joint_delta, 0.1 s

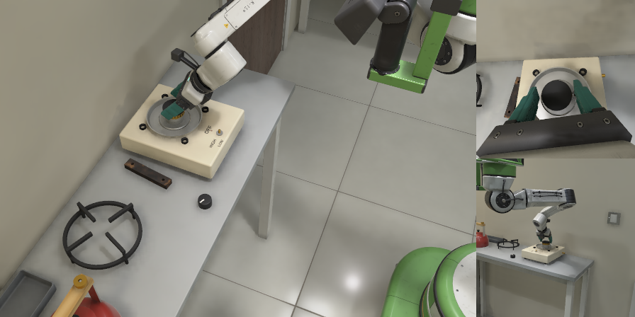R joints 33 94 -113 94 -131 47 75, 943 98 127, 65 10 -75, 16 -99 1, 68. Torso joints 516. Base. Camera 402 950 1109, 24 -59 -77, -92 -39 1

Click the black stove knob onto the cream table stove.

R504511507506514503494500 B500500500
